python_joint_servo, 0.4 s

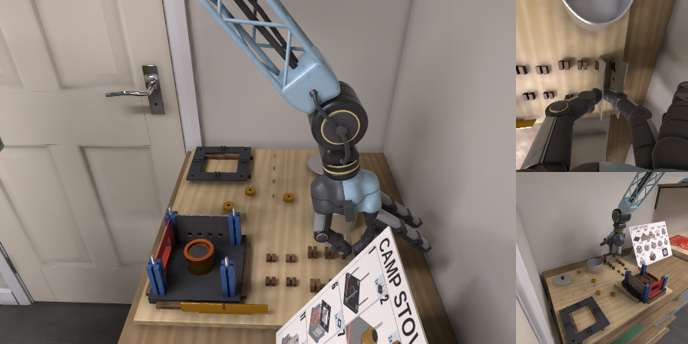R joints -8 50 -8 91 8 28 4, 847 20 92, 19 -3 -98, 97 -12 20, 0, tips 0 -11 175, 30 124 157, 0 10 178, -30 123 159. Torso joints 588. Base. Camera 646 -483 634, 5 81 -58, 100 -7 -2
arm.servo_j([-0.136, 0.880, -0.141, 1.587, 0.139, 0.490, 0.068])
arm.gripper.move(0.000)
arm.move_thumb(0.000, -0.011, 0.175)
arm.move_index(0.030, 0.124, 0.157)
arm.move_middle(0.000, 0.010, 0.178)
arm.move_ring(-0.030, 0.123, 0.159)
torso.move(0.588)
base.move(0.000, 0.000, 0.000)

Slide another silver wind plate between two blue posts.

arm.servo_j([-0.139, 0.848, -0.144, 1.597, 0.134, 0.512, 0.067])
arm.move_thumb(0.000, 0.005, 0.167)
arm.move_index(0.030, 0.111, 0.168)
arm.move_middle(0.000, -0.019, 0.163)
arm.move_ring(-0.030, 0.110, 0.168)
